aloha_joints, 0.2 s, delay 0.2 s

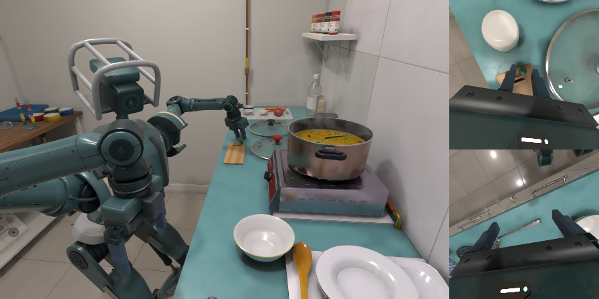R joints 0 120 26 112 -52 99 -147, 325 -347 1046, 0 0 -100, 0 100 0, 110. L joints 81 116 -71 123 76 -91 -105, 260 574 902, 15 38 -92, 93 -36 0, 31. Torso joints 256. Base. Camera 603 -660 1411, -30 86 -41, 95 32 -3
[1.411, 2.030, -1.248, 2.142, 1.326, -1.580, -1.835, 0.29, -0.004, 2.097, 0.457, 1.959, -0.907, 1.731, -2.572, 1.00, 0.256, 0.000, 0.000, 0.000]

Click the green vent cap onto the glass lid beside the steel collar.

[1.403, 2.030, -1.268, 2.140, 1.315, -1.556, -1.829, 0.29, -0.005, 2.097, 0.457, 1.959, -0.907, 1.731, -2.572, 1.00, 0.256, 0.000, 0.000, 0.000]
